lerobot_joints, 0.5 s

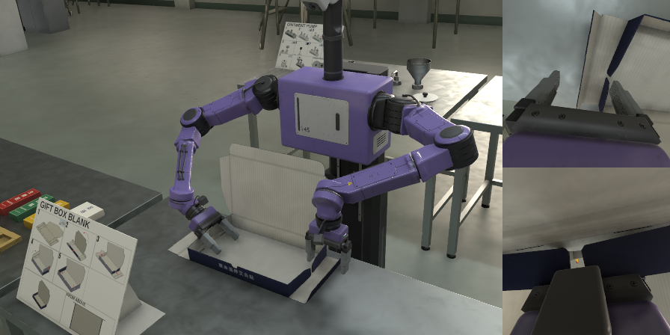R joints 56 57 96 90 -30 -58 104, 477 -142 820, -2 83 -56, -100 -3 0, 80. L joints 99 55 64 111 -67 -82 -99, 460 217 872, 1 -4 -100, 5 -100 4, 94. Torso joints 758. Base. Camera 1508 856 1776, -69 -58 -44, -61 79 -8
{"right_j1.pos": 55.9, "right_j2.pos": 57.1, "right_j3.pos": 95.6, "right_j4.pos": 90.5, "right_j5.pos": -30.2, "right_j6.pos": -57.6, "right_j7.pos": 103.6, "right_grip.pos": 85, "left_j1.pos": 99.2, "left_j2.pos": 55.0, "left_j3.pos": 63.9, "left_j4.pos": 111.3, "left_j5.pos": -67.2, "left_j6.pos": -81.6, "left_j7.pos": -98.9, "left_grip.pos": 100, "t1.pos": 757.5, "forward.pos": 0.0, "left.pos": 0.0, "turn_left.pos": 0.0}

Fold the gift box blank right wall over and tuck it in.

{"right_j1.pos": 55.3, "right_j2.pos": 56.2, "right_j3.pos": 95.0, "right_j4.pos": 89.0, "right_j5.pos": -31.0, "right_j6.pos": -57.5, "right_j7.pos": 102.9, "right_grip.pos": 85, "left_j1.pos": 90.2, "left_j2.pos": 47.8, "left_j3.pos": 65.4, "left_j4.pos": 105.8, "left_j5.pos": -73.3, "left_j6.pos": -70.4, "left_j7.pos": -100.3, "left_grip.pos": 100, "t1.pos": 758.9, "forward.pos": 0.0, "left.pos": 0.0, "turn_left.pos": 0.0}
